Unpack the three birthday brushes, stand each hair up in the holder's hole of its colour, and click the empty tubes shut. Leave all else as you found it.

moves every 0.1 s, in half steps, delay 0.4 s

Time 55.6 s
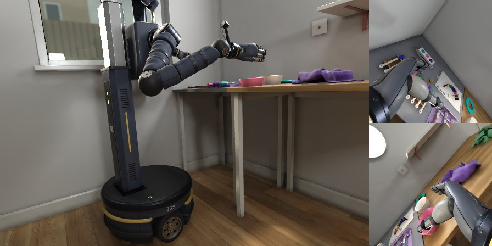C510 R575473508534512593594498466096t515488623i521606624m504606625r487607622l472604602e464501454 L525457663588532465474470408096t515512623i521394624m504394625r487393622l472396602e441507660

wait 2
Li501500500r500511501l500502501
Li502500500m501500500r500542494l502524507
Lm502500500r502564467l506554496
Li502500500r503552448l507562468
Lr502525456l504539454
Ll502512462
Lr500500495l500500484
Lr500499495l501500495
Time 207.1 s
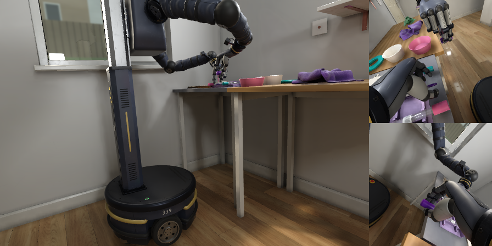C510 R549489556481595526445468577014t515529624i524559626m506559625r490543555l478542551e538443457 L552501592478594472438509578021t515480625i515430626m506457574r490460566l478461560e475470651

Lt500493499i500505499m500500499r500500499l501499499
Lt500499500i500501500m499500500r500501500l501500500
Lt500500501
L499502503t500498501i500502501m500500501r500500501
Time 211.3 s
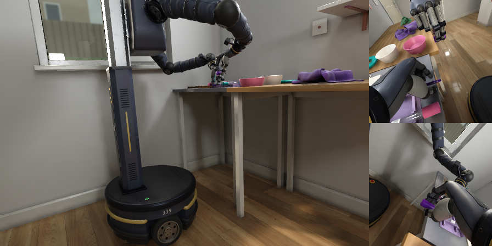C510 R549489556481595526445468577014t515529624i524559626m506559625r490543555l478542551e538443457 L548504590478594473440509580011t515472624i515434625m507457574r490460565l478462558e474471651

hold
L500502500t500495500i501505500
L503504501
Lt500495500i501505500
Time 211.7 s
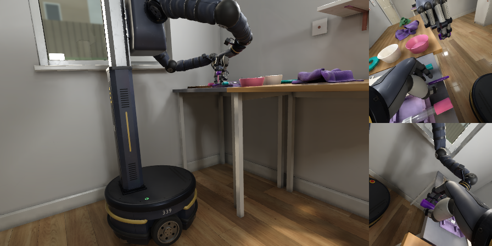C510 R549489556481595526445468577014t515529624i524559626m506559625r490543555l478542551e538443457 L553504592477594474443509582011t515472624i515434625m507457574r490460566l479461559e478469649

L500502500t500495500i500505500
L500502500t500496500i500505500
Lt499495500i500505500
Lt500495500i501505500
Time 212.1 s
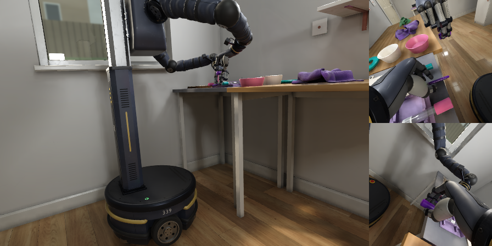C510 R549489556481595526445468577014t515529624i524559626m506559625r490543555l478542551e538443457 L553505592477594474443509582006t515468624i516438625m507457574r490460566l479461559e478469649

Lt500498499i500502499
Lt501494498i501506498m500500499r500499499l500500499
L497500499499500503500t501491496i502509496m500500497r500500497l500500497
L492500496496498505500t501491497
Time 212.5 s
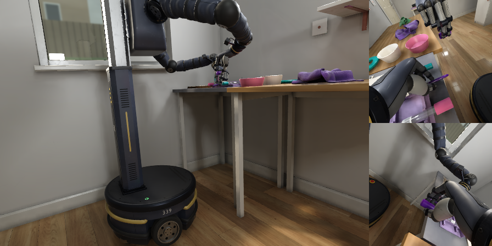C510 R549489556481595526445468577014t515529624i524559626m506559625r490543555l478542551e538443457 L553505592477594474443509582000t515464625i516443626m507457574r490460566l479461559e478469649

L485500491494498506500m500500497r500500497
L476500485494500506500m500500497r500500497l501499498
L467498479496500505500m500500497r500500497l501499498
L457498471m500500497r500500497l501499498
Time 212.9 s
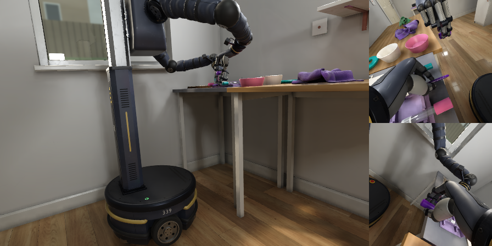C510 R549489556481595526445468577014t515529624i524559626m506559625r490543555l478542551e538443457 L553505592476593473443508582000t515463624i517444625m507457572r490460564l479461558e478469649

L451500465m500500497r500500497l500500498
L444500462
L440496460501500502500m500500497r500499497l500500498
Rt501513496 L446486469506496498500
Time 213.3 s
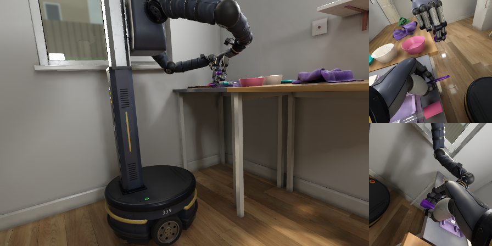C510 R549489556481595526445468577014t515529624i524559626m506559625r490543555l478542551e538443457 L547505588473591470442509581000t515463624i517445625m507457569r490460561l479460555e475471649

L455472482511492495500
L469458504518488495500m500499498r500499499l500499499
L484448523524486493500
L504452546528482491500
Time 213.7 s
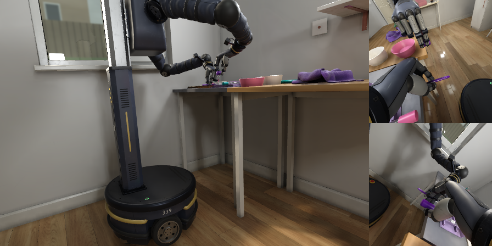C510 R549489556481595526445468577014t515529624i524559626m506559625r490543555l478542551e538443457 L536505581472591470442508581000t515463624i517445625m507457566r490460559l479460553e467475651

L521464561529482490500t502491498i500508498m500499499r499499499l500499499
L534476573529482490500
L541482576531482492500
L543484580531480492500
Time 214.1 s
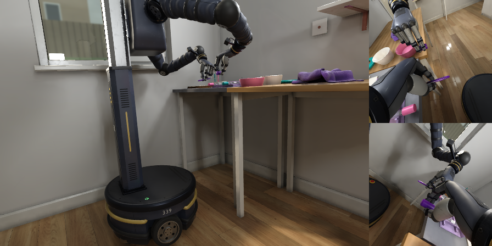C510 R548489556481595526445468577014t515530624i524559626m506559625r490543555l478542551e538443457 L530495583480596483434500575000t515463624i517445625m507456563r490459557l478459552e464473656

L543484580531480489500
L544484581531482489500
L544486581531482489500
L544486581531482489500
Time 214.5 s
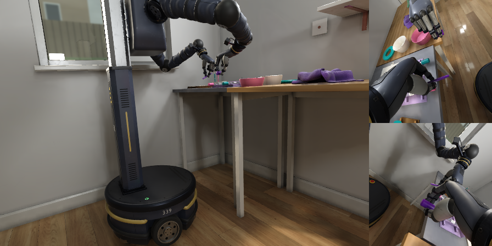C510 R548489556481595526445468577014t515530624i524559626m506559625r490543555l478542551e538443457 L537490599487599502424489564000t516462625i516444626m507455562r490458556l478458551e467466662

L543486580531480489500
L543484580531480489500
L543486580531482492500
L544486578529482490500
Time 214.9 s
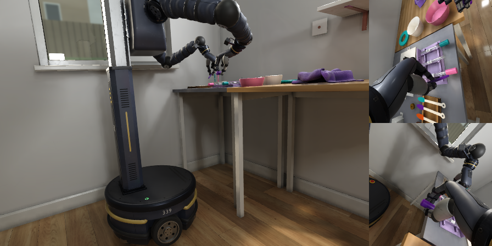C510 R549489556481595526445468577014t515530624i524559626m506559625r490543555l478542551e538443457 L547487618493597523414483549000t516462625i516444626m507455562r490458556l478458551e470460665

L544486578531482489500
L544486578531480489500
L544488578531480489500
L546488580531482489500
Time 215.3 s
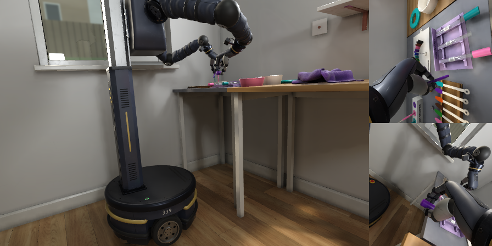C510 R549489556481595526445468577014t515530624i524559626m506559625r490543555l478542551e538443457 L556484636495590544407479532000t516462625i516444626m507455562r490458556l478458551e473455667

L544488581531482489500e521478496
L546486580531482489500
L546488580531482489500
L546490580531482489500
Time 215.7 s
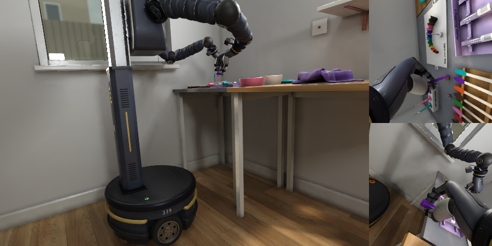C510 R549489556481595526445468577014t515530624i524559626m506559625r490543555l478542551e538443457 L566480654494578562403482513000t516462625i516444626m507455562r490458556l478458551e477451667

L543490580531482489500
L533500576528482491500
L523510571525484491500
L508522564521488491500
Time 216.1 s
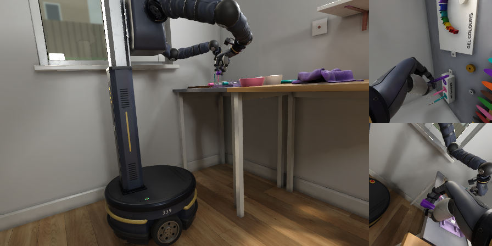C510 R549489556481595526445468577014t515530624i524559626m506559625r490543555l478542551e538443457 L575477672489563577401488496000t516462625i516444626m507455562r490458556l478458551e482447665

L497532557517492493500
L491536544514494496500
L492532532509496496500
L497524517
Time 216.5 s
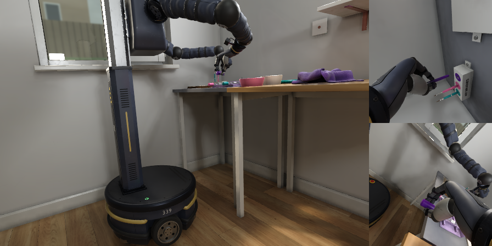C510 R549489556481595526445468577014t515530624i524559626m506559625r490543555l478542551e538443457 L581476687482549585402495482000t516462625i516444626m507455562r490458556l478458551e488445660

L497514507
L498506501500500500500
hold
L500500500
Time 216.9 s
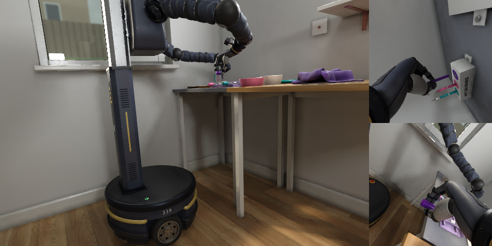C510 R549489556481595526445468577014t515530624i524559626m506559625r490543555l478542551e538443457 L580483698479540589403501477000t516462625i516444626m507455562r490458556l478458551e488448658

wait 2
L498502501
L497504502498500501500
L497508502
L498512501497500499500
L498514501
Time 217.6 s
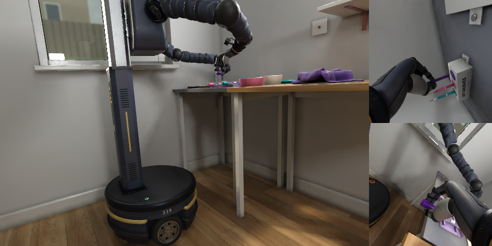C510 R549489556481595526445468577014t515530624i524559626m506559625r490543555l478542551e538443457 L580485698479540589403501477000t516462625i516444626m507455562r490458556l478458551e488449658

L498514501
L500518500
L500522500
L500526500
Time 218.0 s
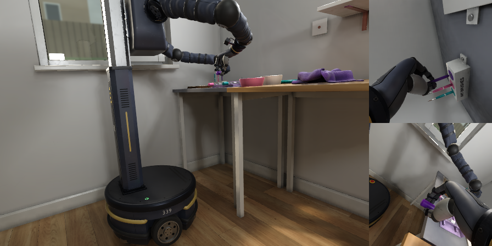C510 R549489556481595526445468577014t515530624i524559626m506559625r490543555l478542551e538443457 L579487698479541589403501477000t516462625i516444626m507455562r490458556l478458551e488449658

L500528500
L500524500
L500518500
L500510500
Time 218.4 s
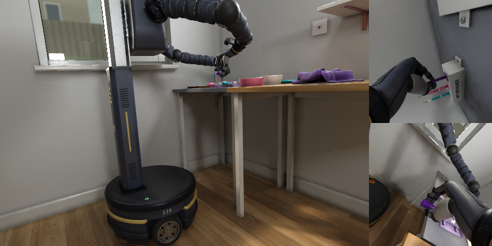C510 R549489556481595526445468577014t515530624i524559626m506559625r490543555l478542551e538443457 L579490699479542588403501477000t516462625i516444626m507455562r490458556l478458551e488450656

Le504494502
hold
hold
Lt501494498i501507498r500499500
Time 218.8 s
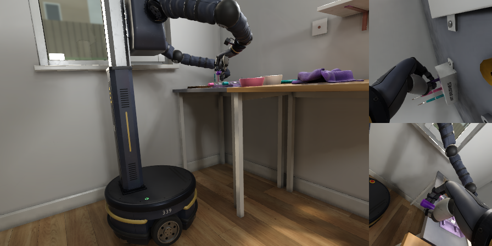C510 R549489556481595526445468577014t515530624i524559626m506559625r490543555l478542551e538443457 L579496699479542588403501476000t516462625i516444626m507455562r490458556l478458551e489452654

Lt500498499i500502499
Lt500501500i500499500r500501500
Rt502512497 L500500500t500502500i500498500r500501500
Lt500503500i499497500
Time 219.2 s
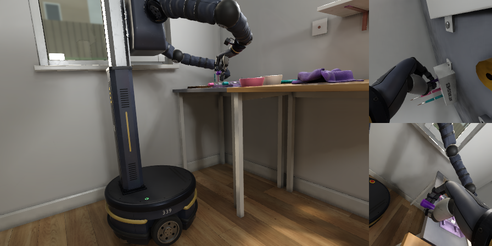C510 R549489556481595526445468577014t515530624i524559626m506559625r490543555l478542551e538443457 L579496699479542589403501477000t516462625i516444626m507455562r490458556l478458551e489451654

Lt500504500i499496500
Lt500504500i499495500m500501505r500501502l500502503
Lm500501504r500501506l500501504
Lm500501508r500501505l501502506
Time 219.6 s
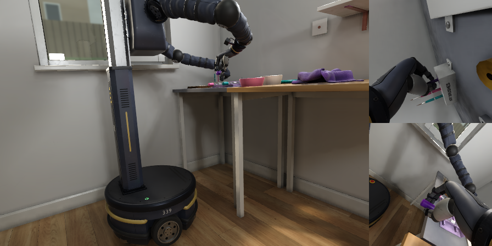C510 R549489556481595526445468577014t515530624i524559626m506559625r490543555l478542551e538443457 L579496699479542588403501477000t515464625i516443626m507455562r490458556l478458551e489451654

Lm499500505l500501502
L501500497r500500502l501502503
L502498489m500500502r500500502l501501503
L503496479m500500502
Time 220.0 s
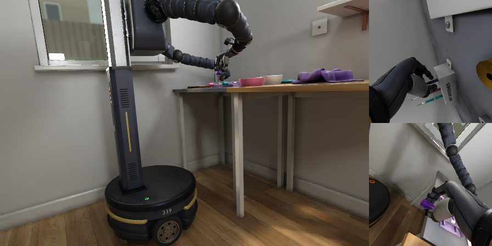C510 R549489556481595526445468577014t515530624i524559626m506559625r490543555l478542551e538443457 L579496699479542589403501477007t515468625i515438626m507456566r490459558l478459553e489451654

L507490464498500501500m500500502r500500502
L510482450496502501500m500500502r500500502l500500501
L511466437491510501500m500500502r500500502
L509454434484516501500
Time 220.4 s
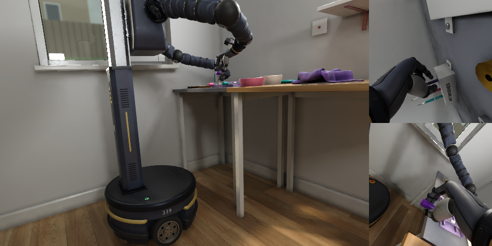C510 R549489556481595526445468577014t515530624i524559626m506559625r490543555l478542551e538443457 L580496698479542588403501477007t515469625i515437626m506456571r490460563l479461557e489452654

L505446435479520502500r500500501
L502446434475524502500
R498500504 L500462438473526503500
R499502510498500501500 L496482443472526501500e480492528
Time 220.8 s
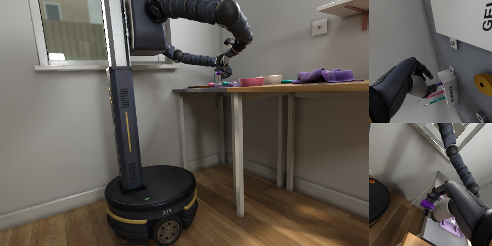C510 R549489556481595526445468577014t515530624i524559626m506559625r490543555l478542551e538443457 L582492687482545588402500480007t515469625i515437626m506456573r490460565l479461559e490451654

R499506520496500505500 L494498447471526503500
R497508528494500506500 L493502449471526503500
R495508537493500507500e520508535 L493506449471526503500
R495508539494498509500 L492506448473526503500
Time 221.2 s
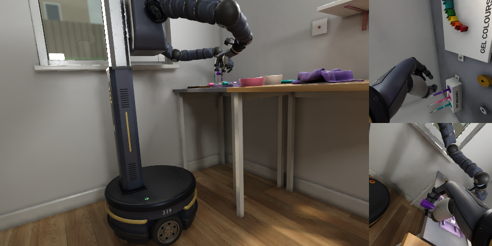C510 R548489556481595526445468577014t515530624i524559626m506559625r490543555l478542551e538443457 L583483675494557582400497495007t515469625i515437626m506456574r490460566l479461559e486449660

R495510539494498509500 L492506448473526503500
R495510539494500509500t500512497 L493508449472526501500
R495508539494500509500 L493508449471526503500
R495510539494500509500 L493506449471526503500
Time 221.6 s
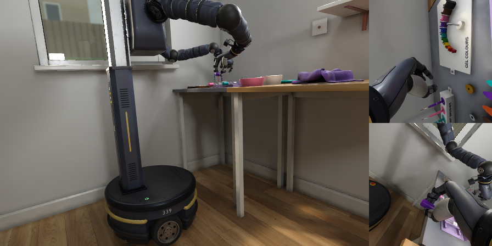C510 R548491561477595523446468578014t515530624i524559626m506559625r490543555l478542551e542445463 L582483661509575566402496518007t515469625i515437626m506456574r490460566l479461559e481449665

R495510539494498509500 L494506451472526501500
R495510539494498509500 L494508451472526501500
R496510541493500507500 L493508449472528501500
R495510539493500507500 L494508451472528501500
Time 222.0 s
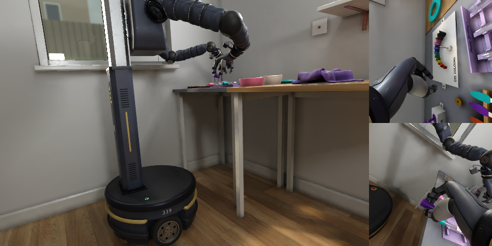C510 R547493569471594519447468579014t515530624i524559626m506559625r490543555l478542551e545449472 L581485650518585550406500535007t515469625i515437626m506456574r490460566l479461559e477450667

R496510538496498508500 L494508451471526503500
R497510535496500508500e509504542 L495510448472526504500
R503512529494500506500e508500538 L494516451473526503500
R507512522494500506500 L495522456475524502500
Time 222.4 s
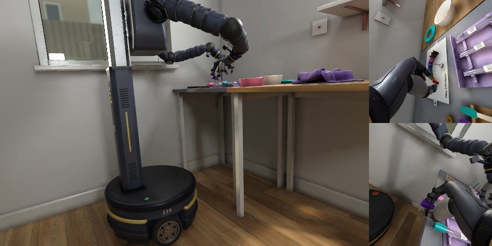C510 R545495577464592514449468580014t515530624i524559626m506559625r490543555l478542551e548452482 L580487638524593527415507552007t515469625i515437626m506456574r490460566l479461559e475452667

R511514517496500505500 L497532463478520500500
R513514513496500505500 L497540471481516500500
R515514512496500505500 L498536479487512502500
R514512510498498504500 L498524487491508501500
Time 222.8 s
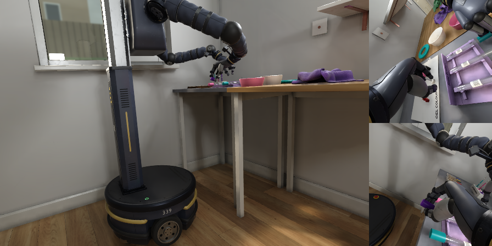C510 R545498586459591509450469581014t515530624i524559626m506559625r490543555l478542551e550453492 L579489625525597499428519567007t515469625i515437626m506456574r490460566l479461559e476454665

R512510507499500503500 L499510496
R506506506498500501500 L499504498500502500500
R504504502498500501500
hold
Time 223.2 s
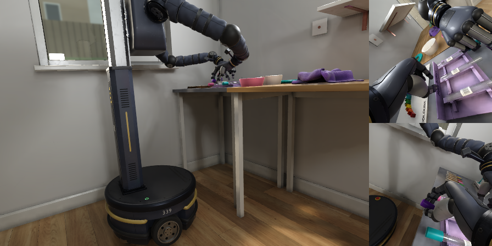C510 R547501589455589506451470582014t515530624i524559626m506559625r490543555l478542551e550454498 L578497618523596483436528572007t515469625i515437626m506456574r490460566l479461559e477459660

hold
hold
L500506500
R502500503502502499500 L499512498
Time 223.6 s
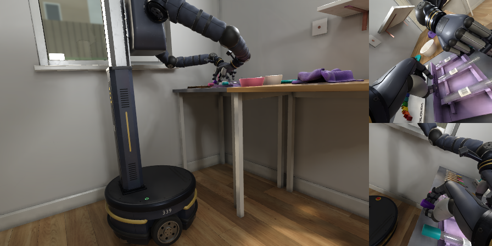C510 R549502590453588505451470582014t515530624i524559626m506559625r490543555l478542551e550454501 L579498617523595481438530573007t515469625i515437626m506456574r490460566l479461559e477460659

R506500506 L499520498
R507502507 L500526500
R507500507 L500526500
R509500506 L499522498
R508504504 L498512497
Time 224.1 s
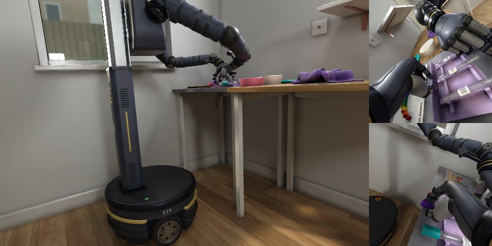C510 R549502590453588505452470582014t515530624i524559626m506559625r490543555l478542551e550454501 L579499617523595481438529573007t515469625i515437626m506456574r490460566l479461559e477461659

R504508502499500498500 L496504498
R498506501503500493500 L496500498
R497504499508500490500
R498504497512500485500
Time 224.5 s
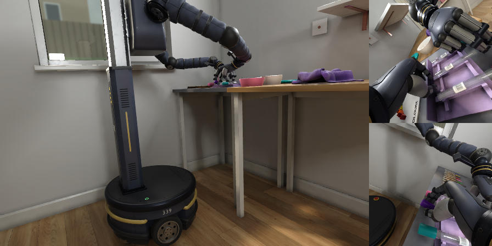C510 R551502591454588506452469582014t515530624i524559626m506559625r490543555l478542551e550454504 L578505617523595481438529573007t515469625i515437626m506456574r490460566l479461559e477463657

R499504496516500480500 Li500501500
R499502498516500477500 Li500501499
R500500500516500477500e498500468
R501500502517500479500 Li500501499
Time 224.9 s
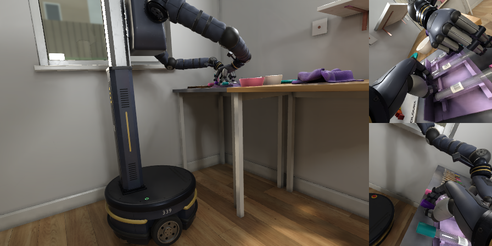C510 R551504592457590508451469582014t515530624i524559626m506559625r490543555l478542551e550455503 L578505617523595481438530573007t515469625i515437626m506456574r490460566l479461559e476463657

R503500501515500483500
R501500502508500490500
hold
hold
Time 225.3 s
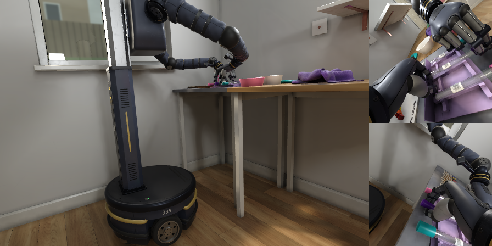C510 R551505592470594517446468578014t515530624i524559626m506559625r490543555l478542551e549456496 L578505617523595481438530573007t515469625i515438625m506456574r490460566l479461559e476463657

Li500499501
hold
Rt501509498i500496499m500496499
Rt500503499i500499499m500499499
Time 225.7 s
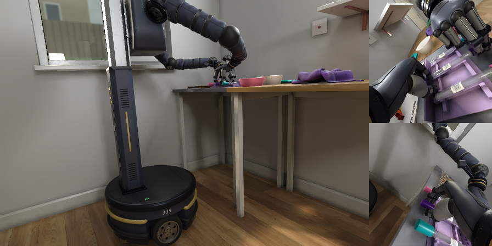C510 R552505592480595525443468576014t515530624i524559626m506559625r490543555l478542551e548456493 L578505617523595481438529573007t515469625i515438625m506456574r490460566l479461559e476463657

Rt500499500i500501500m500501500
Rt500498500i499502500m500502500
Rt500497500i500503500m500503500
Rt500496500i500504500m500504500
